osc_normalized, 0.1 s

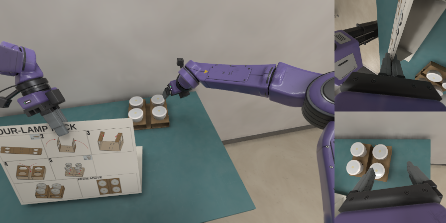R 666 -24 188, 52 24 -82, 43 -90 0, 88. L 390 316 272, -42 -35 -84, 88 10 -47, 7. Base. Camera 130 1 639, 68 1 -73, 2 -100 0

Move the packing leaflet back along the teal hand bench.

[0.000, 0.000, 0.000, 0.000, 0.000, 0.000, -0.88, -0.015, -0.081, -0.002, -0.007, 0.011, 0.098, 0.99, 0.000, 0.000, 0.000]
